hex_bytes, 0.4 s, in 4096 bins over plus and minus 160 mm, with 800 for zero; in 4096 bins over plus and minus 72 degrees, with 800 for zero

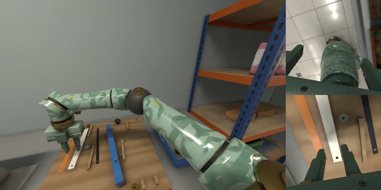R -300 357 302, 0 100 -1, 96 0 28, 31. L -368 359 -224, 6 100 -5, 25 3 97, 110. Base. Head -46 20. Camera 422, 0 35 94, 100 0 0

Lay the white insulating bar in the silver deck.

8037FC83C800800800B8D800800800800800800000800800800800800
